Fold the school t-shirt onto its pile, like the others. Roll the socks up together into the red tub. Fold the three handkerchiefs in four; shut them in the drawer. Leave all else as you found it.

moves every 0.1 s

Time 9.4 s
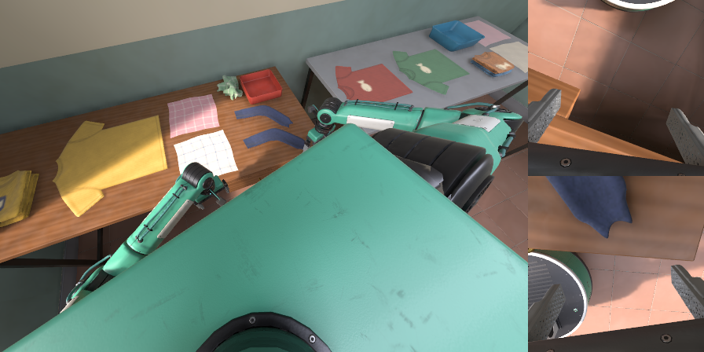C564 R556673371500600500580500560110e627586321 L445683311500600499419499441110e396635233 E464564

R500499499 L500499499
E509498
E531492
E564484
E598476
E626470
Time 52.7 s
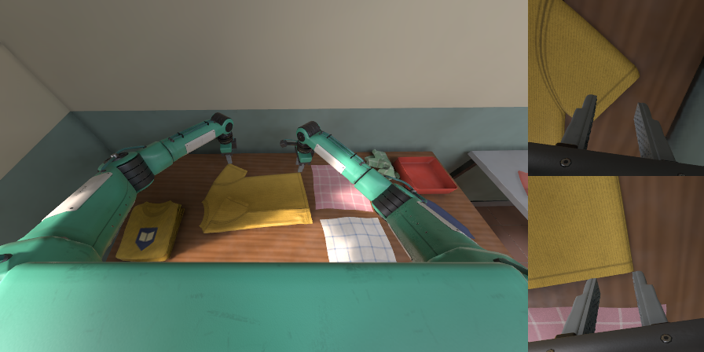C555 R540673384500600500491500600035e593618307 L454673398500600500491500600040e405599321 E500554

R500504499 L500504498
R500509499 L499509498
R499514499500500500503 L499514498
R499518499 L499518497
R499520499 L500520497
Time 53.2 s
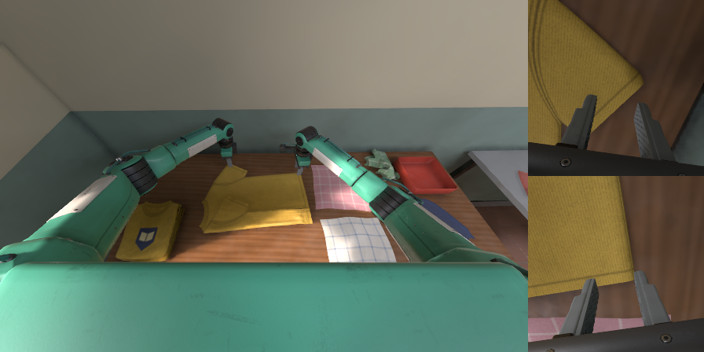C555 R540680384500600500491500600038e592619306 L454680397500600500491500600040e406601320 E500554

R500521499 L499520497
R500520499 L500520498
R500518499 L500518498
R500516498 L501515499
R500511498 L499510499
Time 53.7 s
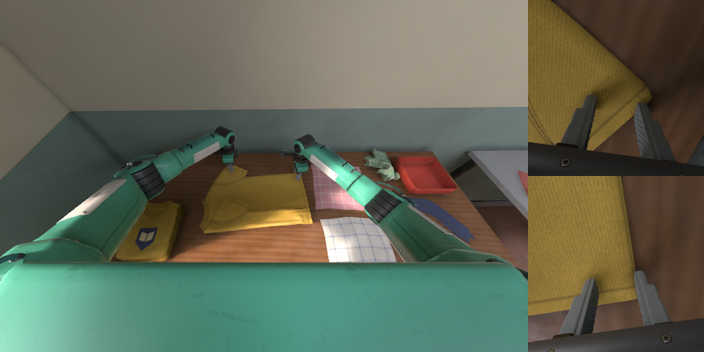C555 R540690384500600500491500600038e589622305 L454690397500600499491501600040e410606319 E500554

R500507499 L499506499
R500502500500500500497
hold
hold
hold
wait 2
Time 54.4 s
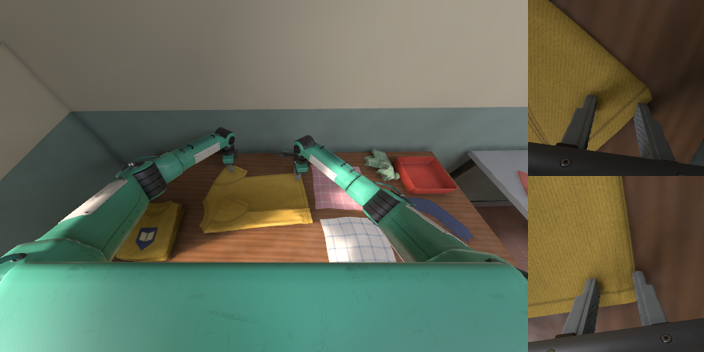C555 R540691384500600499490501600035e588622306 L454690398500600500491500600040e411606320 E500554

R500502498501500500496 L500502497500500500493
R501501496501500500490 L500501495500500500490
R501501495 L500501494500500500493
R501502495500500500493 L500501494500500500490
R501502495 L500501494
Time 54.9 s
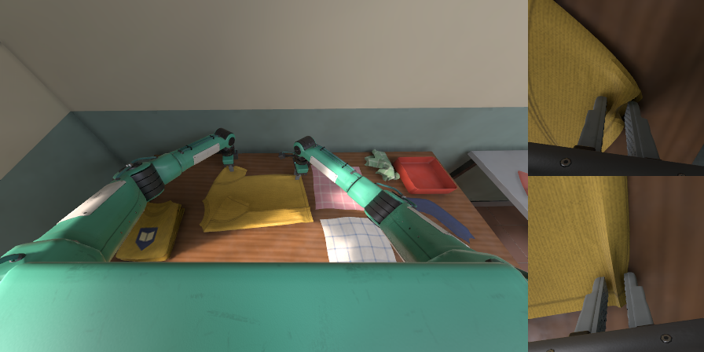C555 R540690383500600500490500600018e589623305 L454690396500600501491499600020e410607319 E500554

R501502495500500500494 L500502494499500500493
R501502494 L500501493
R501502494500500500496 L500501493500500500495
R501502494 L500501494
R500502495 L500501494
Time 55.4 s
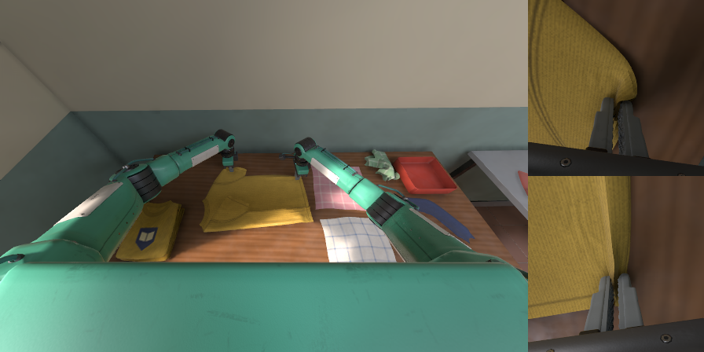C555 R540690381500600500490500600007e591623303 L454690394500600501491499600007e407607318 E500554

R500502496
L500501497
R501502497
R501502497500501500495 L500501498499500500495
hold
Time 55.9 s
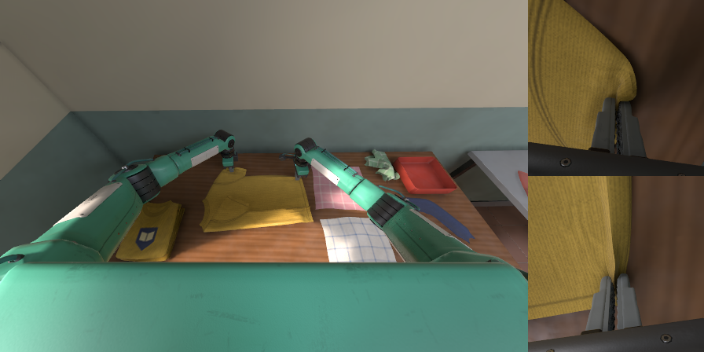C555 R540690380500600500491500600004e591624303 L454690393500600500491500600004e407607318 E500554

hold
L500501498
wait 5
R501501498 L500499497
R501499497 L500496496
R501496497 L500489494
